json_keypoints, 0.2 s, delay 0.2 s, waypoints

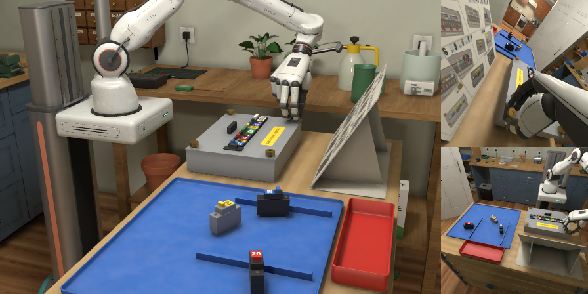R 637 158 97, 1 -1 -100, -24 -97 0, 28, tips 22 41 176, 34 90 178, 9 90 177, -14 57 83, -31 58 74. Base. Camera 953 -1416 599, -32 88 -36, 94 34 -2
{"arm": {"points": [635.5, 158.9, 217.3, 642.5, 181.3, 97.2, 631.2, 134.7, 97.4], "thumb": [21.7, 40.6, 176.0], "index": [33.8, 89.5, 177.9], "middle": [8.9, 90.2, 177.4], "ring": [-13.9, 57.4, 82.6], "little": [-31.4, 58.4, 73.8]}, "base": [0.0, 0.0, 0.000]}

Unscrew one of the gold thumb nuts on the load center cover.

{"arm": {"points": [637.8, 157.4, 215.5, 653.0, 176.6, 95.4, 622.1, 137.8, 95.5], "thumb": [21.6, 41.0, 176.4], "index": [33.8, 91.1, 177.9], "middle": [8.8, 91.1, 177.9], "ring": [-14.1, 57.2, 89.4], "little": [-30.8, 56.1, 78.4]}, "base": [-0.5, -0.3, 0.000]}
